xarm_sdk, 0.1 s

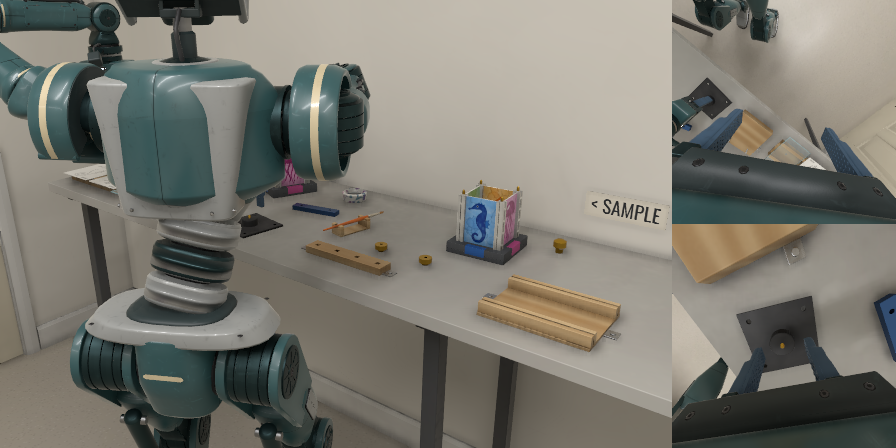R 479 61 53, 1 -1 -100, 77 -64 2, 55. L 367 319 285, 0 0 -100, 0 100 0, 110. Base. Camera -944 -407 562, 92 16 -35, 17 -99 -1
right.set_servo_cartesian([478.8, 60.7, 53.1, 179.1, 0.3, 50.3])
right.set_gripper_position(428)
left.set_servo_cartesian([367.3, 318.5, 284.8, -180.0, 0.0, -179.9])
left.set_gripper_position(850)
base.move(0.0, 0.0, 0.0)

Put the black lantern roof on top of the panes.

right.set_servo_cartesian([476.3, 60.5, 39.6, 179.1, 0.3, 50.3])
